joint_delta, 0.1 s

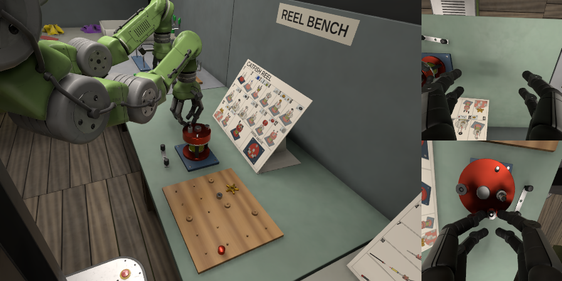R joints -46 30 28 45 133 130 -10, 466 201 131, 0 0 -100, -99 -15 0, 18, tips 18 -17 147, 18 17 147, -18 14 146, -18 -15 146. L joints 29 -15 82 49 113 156 -6, 446 401 203, 0 0 -100, -1 100 0, 108, tips 18 62 147, 18 -62 146, -18 -62 147, -18 62 147. Torso joints 784. Base. Camera 191 -527 588, 38 73 -57, 90 -42 6

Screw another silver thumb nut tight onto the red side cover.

R497463554482500499223499t500500500i500500500m500501500r500499500 Lt501500500i500500501m500500500r500501500 B500500500
